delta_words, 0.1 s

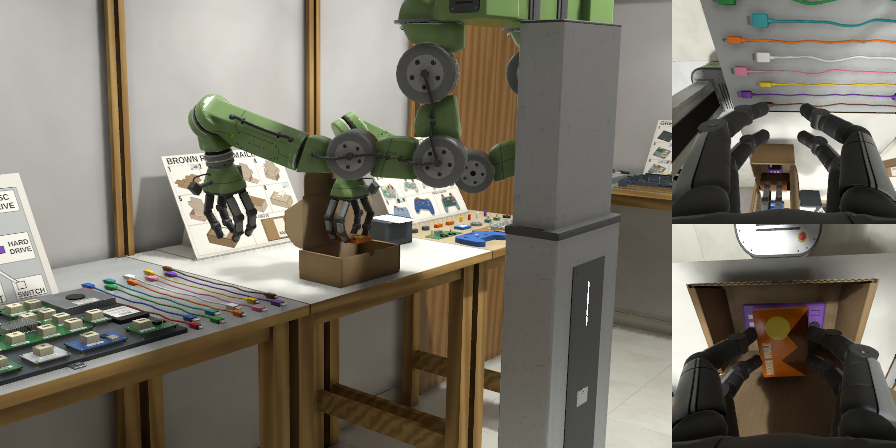R 34 397 2005, 0 100 0, -68 0 -74, 52, tips 18 -36 146, 18 32 146, -18 34 146, -18 -35 146. L -219 344 1769, 14 98 15, -73 0 68, 34, tips 18 25 146, 18 -25 147, -18 -25 147, -18 25 146. Base. Camera 500, 0 18 98, 100 0 0

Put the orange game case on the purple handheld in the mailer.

R right 1 down 6 close 15t500516496i500475493m500475493r500527492 L right 0 tipaway 0 close 1i500500500m500499501r500500500 B500500500
